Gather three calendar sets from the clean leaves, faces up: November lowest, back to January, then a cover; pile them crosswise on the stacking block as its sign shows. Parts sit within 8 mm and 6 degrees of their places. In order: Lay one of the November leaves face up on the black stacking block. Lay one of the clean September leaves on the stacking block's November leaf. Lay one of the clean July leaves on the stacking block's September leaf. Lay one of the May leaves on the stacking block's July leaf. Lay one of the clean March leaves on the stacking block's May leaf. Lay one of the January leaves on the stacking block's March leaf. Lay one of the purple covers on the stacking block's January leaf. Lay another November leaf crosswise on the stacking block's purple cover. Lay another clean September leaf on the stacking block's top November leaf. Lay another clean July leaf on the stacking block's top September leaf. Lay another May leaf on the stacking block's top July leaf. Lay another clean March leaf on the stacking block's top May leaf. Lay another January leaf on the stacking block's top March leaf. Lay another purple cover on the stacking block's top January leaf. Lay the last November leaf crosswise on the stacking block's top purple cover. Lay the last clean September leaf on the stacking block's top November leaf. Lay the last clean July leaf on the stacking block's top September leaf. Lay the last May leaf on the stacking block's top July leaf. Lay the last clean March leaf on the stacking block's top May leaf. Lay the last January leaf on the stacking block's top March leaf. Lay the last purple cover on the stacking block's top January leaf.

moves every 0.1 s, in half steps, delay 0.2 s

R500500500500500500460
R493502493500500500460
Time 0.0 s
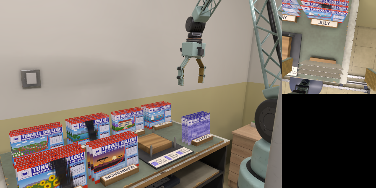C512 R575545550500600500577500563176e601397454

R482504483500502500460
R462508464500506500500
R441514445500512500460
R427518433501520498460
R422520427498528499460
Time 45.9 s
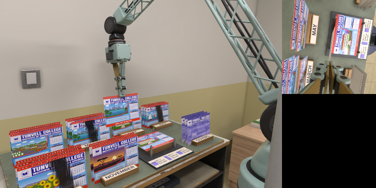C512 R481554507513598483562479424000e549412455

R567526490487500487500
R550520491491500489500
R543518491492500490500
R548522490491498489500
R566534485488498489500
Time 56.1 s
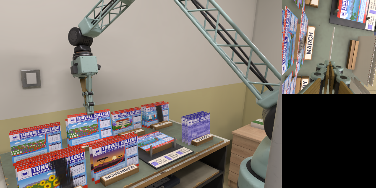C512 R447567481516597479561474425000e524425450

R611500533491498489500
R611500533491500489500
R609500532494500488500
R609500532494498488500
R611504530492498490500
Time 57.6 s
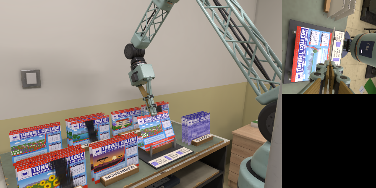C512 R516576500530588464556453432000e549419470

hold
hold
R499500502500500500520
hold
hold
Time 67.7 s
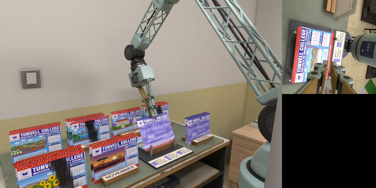C512 R516576501529589464556453432024e549419469

hold
R499502502
R492510509
R486522517
R479538527
R477552530
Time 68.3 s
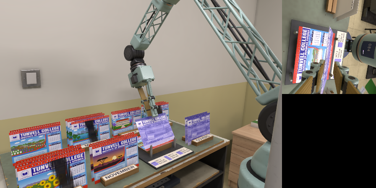C512 R515578502529589464556453432026e547421471

R476562532
R479566527
R482564522
R486558517
R489546512
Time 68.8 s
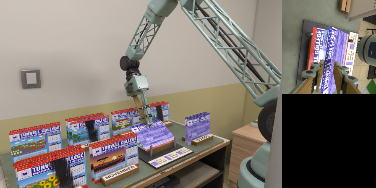C512 R509593510530588463556452432026e538433482

R490534510
R492524509
R493518510
R492508512
R492500512
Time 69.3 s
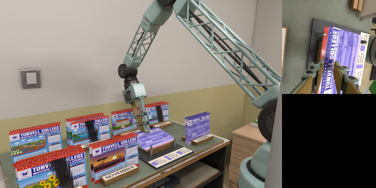C512 R506602513530588463556453432026e534439486

R493498507
hold
hold
hold
R501484498
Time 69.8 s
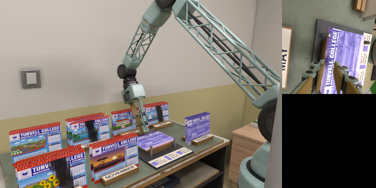C512 R505602514530588464556453432026e534440487

R497468493500500500483
R486452471
R473448447
R466452433502500501500
R466462430505500503500
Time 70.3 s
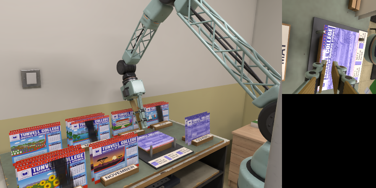C512 R501592506529589465557454431008e535434480

R469476442505500503500
R477482453504502505500
R478486461504502505500
R477484453505500506500
R465480435509500508500
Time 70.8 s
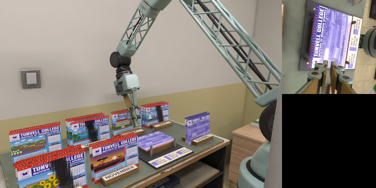C512 R495587494526592469558460429008e536425466

R459474418510500510500
R454472408511500512500
R451474406513500513500
R452474404513502513500
R452476404511502512500
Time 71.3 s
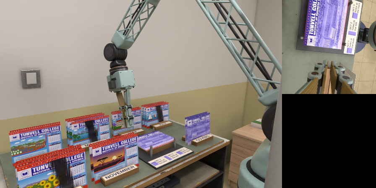C512 R483580470517597482562475425008e539414446

R451480406511500512500
R451484408509500511500
R457486414508500510500
R463492431504500508500
R475496451501500506500
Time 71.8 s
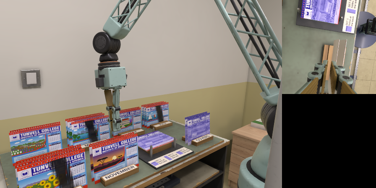C512 R473576448509599492563488423008e542407426

R486500471
R494502488
hold
hold
hold
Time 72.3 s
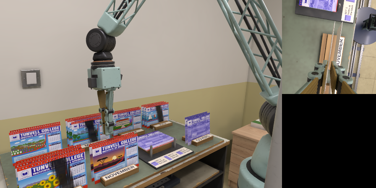C512 R469575440507600493563490423008e542406421

R507508505
R513516509
R518524512
R518528512
R515526510
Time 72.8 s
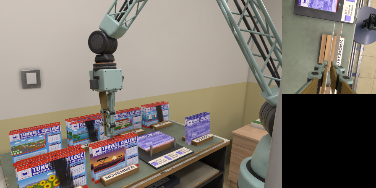C512 R472579442507599492563490423008e541407423

R513522506
R506512502
R502506501
hold
hold
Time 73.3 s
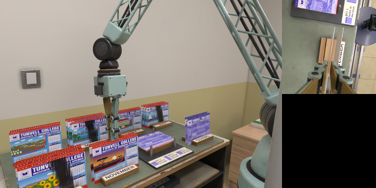C512 R474583443507600493563490423008e540408425

R500500500500500500492
hold
hold
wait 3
R500490500
R499474502
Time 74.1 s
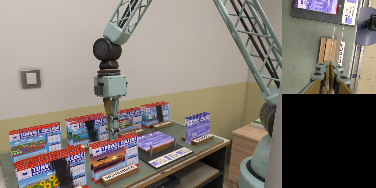C512 R474583443507599492563490423000e539408425

R497450508
R496426517498496499500
R501422530497488498500
R506438551495476497500
R509462564493468493500
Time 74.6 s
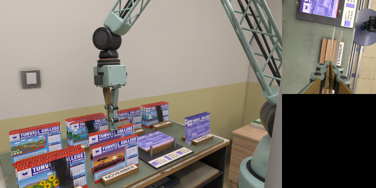C512 R474569447507599492566490426000e548403424

R509478572494464491500
R510488570495462489500
R511496568497462491500
R512502567500462490500
R515506563500460490500
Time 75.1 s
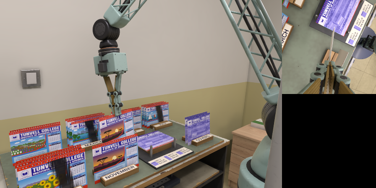C512 R476562464516598489585481451000e546406433

R516506562500460490500
R518506559500460490500
R521506554501460488500
R525506551502460489500
R530506548502462489500
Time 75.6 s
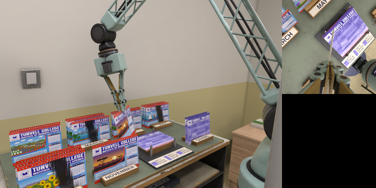C512 R480563480526596494595473484000e541411439

R534506543502462489500
R537506538502460489500
R543508532504460488500
R550508527505460489500
R554506520505460489500
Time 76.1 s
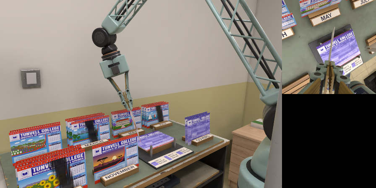C512 R490565492535593507591464520000e540411441

R559506514505460489500
R563508511505460489500
R568510508505462489500
R572516508506464492500
R566524509505470493500
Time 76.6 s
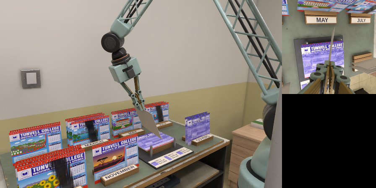C512 R506567495537590524576456548000e546407436

R552536509503482495500
R529538508501492496500
R512534504
R503520499
R500510500
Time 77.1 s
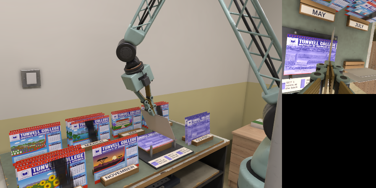C512 R516574497537588529568453556000e548406437

hold
hold
hold
R500498500500500500520
R500500500
hold
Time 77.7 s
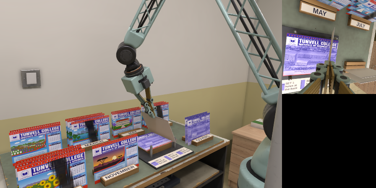C512 R516576497537588529568453556000e547407437

hold
hold
hold
R495504497
R488514489
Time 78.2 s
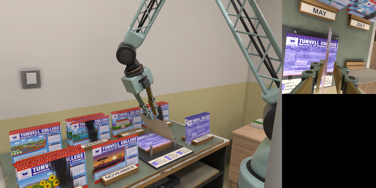C512 R516576497537588529568453556026e547407437

R478530482
R470546477
R468558476
R470564477
R476564481
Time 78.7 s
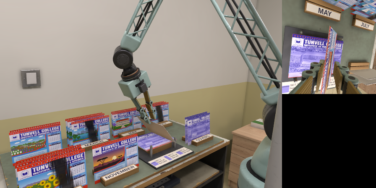C512 R511583493537588530568453556026e537412438

R481560485
R485550487
R488540489
R490530493
R490522493
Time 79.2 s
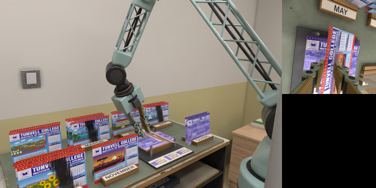C512 R505599489538588530568452556026e524421440

R491512492
R490502490
R490498493
R493498495
hold
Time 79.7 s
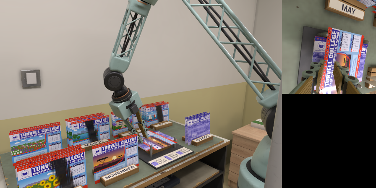C512 R503602487537588530568453556026e522423440

hold
hold
R498486499
R495468494502500501483
R474452475501508503500
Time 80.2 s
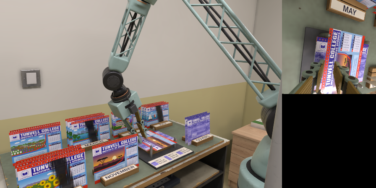C512 R502601486537588529568453556026e522422439

R451448454501518506500
R438454443500528507500
R437464440500534507500
R436474441500538510500
R434478440499540512500
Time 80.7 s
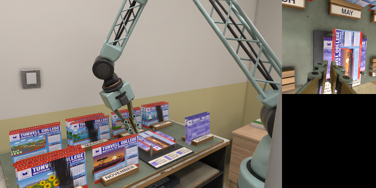C512 R489588473536590523581457539008e525418431

R434478440499540512500
R434478440498538511500
R436480441498538511500
R437478440499540512500
R434480440498540513500
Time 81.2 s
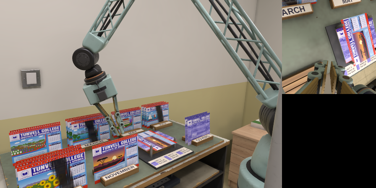C512 R474583459535593513593464512008e523418426

R433482439498540513500
R434484440498540513500
R434484437499538512500
R434484440499538512500
R433486439498540513500
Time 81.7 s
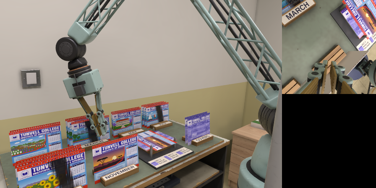C512 R456578441527596503593474475008e521419420

R433488439498540513500
R434490437498538513500
R434492437498538513500
R433494439500540514500
R431498438500540514500
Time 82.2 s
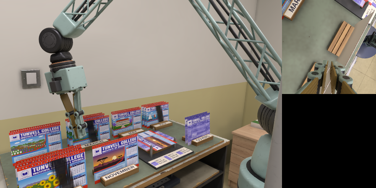C512 R441575427518598496583483447008e518420415

R432500436498538513500
R433502439499530512500
R439504444499522509500
R452506457498512506500
R471506475
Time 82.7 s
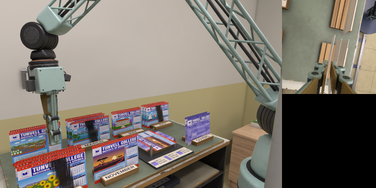C512 R423575409508599493564490424008e514423408

R486502488498502503500
hold
hold
hold
R507508505
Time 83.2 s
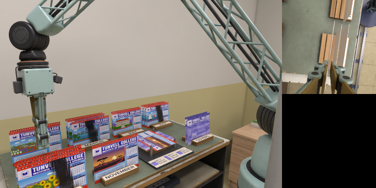C512 R420575407507599493563490423008e512424406

R513516509
R518526512
R520528514
R516528511
R512522508
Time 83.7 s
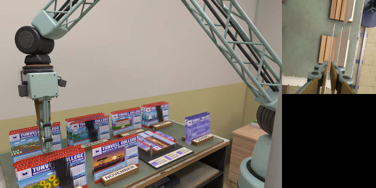C512 R424581410507599492563490423008e512424408

R505514503
R502506501
hold
R500500500500500500492
hold
hold
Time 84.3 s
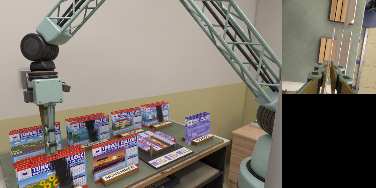C512 R425583411507599492563490423008e511425409

hold
hold
hold
R500490500
R499474502
R498448506
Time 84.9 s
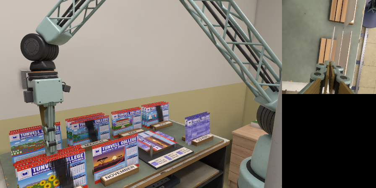C512 R425583411507599492563490423000e511425408

R500428514500498500500
R513424533498494499500
R530434559497486498500
R544454581495476494500
R552474594494468491500
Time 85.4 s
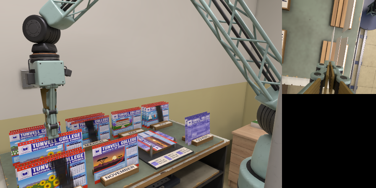C512 R429565420507599492569489428000e521418411

R554490595495462489500
R555498593495460489500
R553502592498462489500
R554506591499462487500
R555506586501460488500
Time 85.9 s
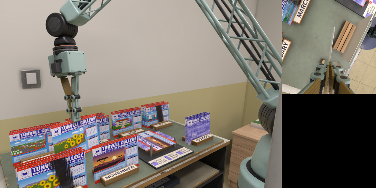C512 R441562442515598489586481452000e525417424

R557506583501460488500
R560506578501460488500
R562508576501460488500
R567506573502460487500
R570504568504460488500
